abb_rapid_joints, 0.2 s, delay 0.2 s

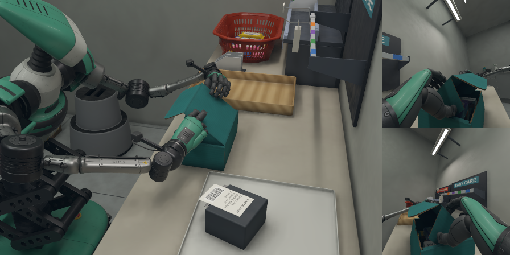R joints 121 47 -109 78 27 50 96, 662 -69 913, -5 89 -44, 49 41 77, 55, tips 14 12 124, 23 83 126, 6 81 125, -10 41 63, -21 40 57. L joints 69 26 -9 71 116 -74 -36, 669 141 909, -5 -89 -45, -51 41 -76, 57, tips 16 -11 124, 21 -83 125, 4 -83 125, -12 -84 122, -27 -86 110. Torso joints 70. Base. Camera 916 -1106 1521, -21 84 -50, 97 24 0
T_ROB_R: MoveAbsJ [120.6,47.4,-109.0,77.7,26.9,49.8,96.4], vmax, fine, tool0;
T_ROB_R: g_MoveTo 54.9;
T_ROB_R: Set_thumb [14.2,12.3,124.1];
T_ROB_R: Set_index [23.3,82.9,125.7];
T_ROB_R: Set_middle [5.8,81.4,125.3];
T_ROB_R: Set_ring [-9.7,40.8,63.2];
T_ROB_R: Set_little [-21.3,39.5,57.1];
T_ROB_L: MoveAbsJ [68.8,25.9,-8.9,71.4,115.7,-73.9,-36.2], vmax, fine, tool0;
T_ROB_L: g_MoveTo 57.3;
T_ROB_L: Set_thumb [16.4,-11.1,124.3];
T_ROB_L: Set_index [21.1,-83.3,125.0];
T_ROB_L: Set_middle [4.1,-83.3,125.3];
T_ROB_L: Set_ring [-12.4,-84.2,121.6];
T_ROB_L: Set_little [-26.9,-86.2,109.7];
Set_torso [69.7];
Set_base [0.0,0.0,0.0];

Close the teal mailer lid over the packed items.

T_ROB_R: MoveAbsJ [133.6,59.7,-111.7,95.6,20.8,30.5,101.8], vmax, fine, tool0;
T_ROB_R: g_MoveTo 39.4;
T_ROB_R: Set_thumb [15.1,19.6,123.6];
T_ROB_R: Set_index [23.3,76.9,125.2];
T_ROB_R: Set_middle [6.0,76.4,124.8];
T_ROB_R: Set_ring [-9.7,40.8,64.1];
T_ROB_R: Set_little [-21.1,39.5,57.2];
T_ROB_L: MoveAbsJ [72.2,26.6,-10.9,67.2,113.4,-74.0,-33.5], vmax, fine, tool0;
T_ROB_L: g_MoveTo 55.5;
T_ROB_L: Set_thumb [15.6,-12.4,124.3];
T_ROB_L: Set_index [21.0,-82.0,125.0];
T_ROB_L: Set_middle [4.1,-83.4,125.4];
T_ROB_L: Set_ring [-12.5,-84.3,121.6];
T_ROB_L: Set_little [-27.0,-86.2,109.7];
